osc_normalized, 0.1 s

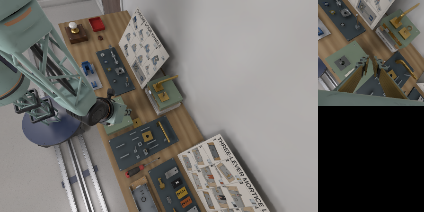R 550 -466 120, 40 18 -90, 67 -73 16, 16. Base. Camera 471 -761 891, 30 29 -91, 87 -46 14

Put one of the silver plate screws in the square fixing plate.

[0.038, -0.023, -0.015, -0.048, 0.041, 0.108, 0.82, 0.000, 0.000, 0.000]
